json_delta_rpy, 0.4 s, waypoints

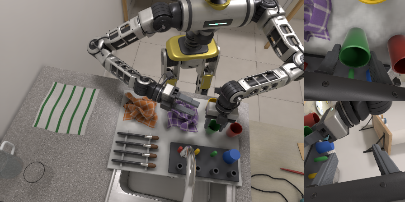R 429 -163 369, 58 82 0, 0 0 100, 65. L 467 -57 239, 25 -9 -96, 35 94 0, 51. Base. Camera 702 -379 1011, -45 10 -89, 16 99 3

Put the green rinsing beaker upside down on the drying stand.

{"right": {"rotation": {"roll": 0.0, "pitch": -0.1, "yaw": 0.0}}, "left": {"position": {"x": 0.1, "y": 0.0, "z": 34.2}, "grip": 0.44}, "base": {"forward": -0.1, "left": 0.0, "turn_left": 0.0}}
